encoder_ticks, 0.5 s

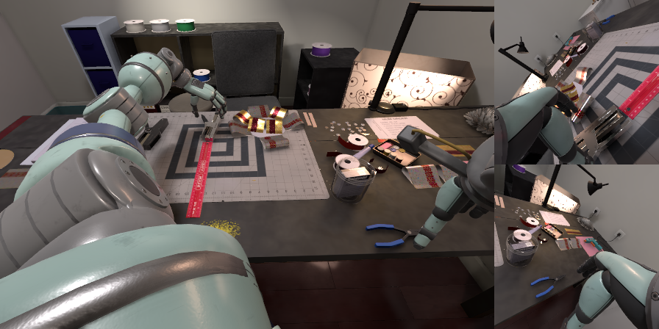R joints 96 11 -84 116 -119 102 -80, 449 60 191, 0 0 -100, 100 0 0, 96, tips 15 -12 123, 21 106 124, 4 106 125, -13 107 122. L joints 25 74 -1 40 103 -84 -95, 414 749 70, 17 10 -98, -73 68 -6, 80, tips 15 1 124, 21 -94 125, 4 -94 125, -12 -95 122. Torso joints 289. Camera 96 68 491, 43 60 -67, 81 -59 -1
3137,2177,1088,3366,691,3209,1135,96,15,-12,123,21,106,124,4,106,125,-13,107,122,2335,2890,2035,2498,3218,1091,964,80,15,1,124,21,-94,125,4,-94,125,-12,-95,122,289

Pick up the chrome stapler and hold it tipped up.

3136,2177,1088,3365,691,3209,1134,96,15,-12,123,21,106,124,4,106,125,-13,107,122,2347,2872,2027,2477,3205,1097,943,70,15,-4,124,21,-89,125,4,-89,125,-12,-91,122,289
